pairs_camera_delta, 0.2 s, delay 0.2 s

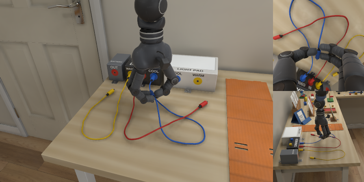R 50 21 633, 6 86 51, -95 20 -22, 5, tips 0 -15 157, 15 12 159, -15 13 160. Camera 1191, -7 -83 -55

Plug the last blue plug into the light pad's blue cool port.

position x=+61 y=-29 z=+54 rotation rx=+1.0 ry=+22.0 rz=+13.8 grip=-5 thumb thumb_x=+0 thumb_y=+13 thumb_z=-8 index index_x=+0 index_y=-11 index_z=-7 middle middle_x=+0 middle_y=-12 middle_z=-7
